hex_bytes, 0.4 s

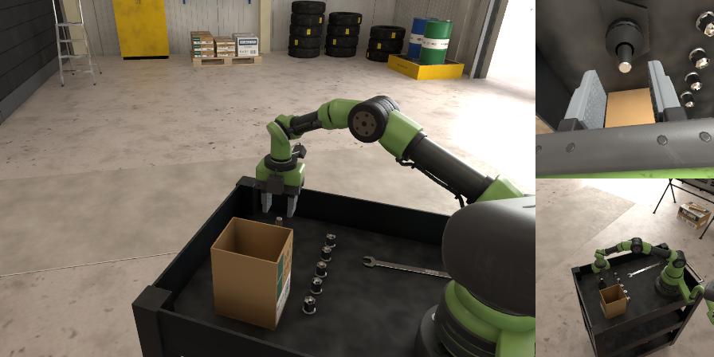R 33 454 698, 0 100 -1, 95 0 -30, 45. Camera 1445, 1 48 88, 100 -2 0

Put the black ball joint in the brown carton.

8068058AF801800820857
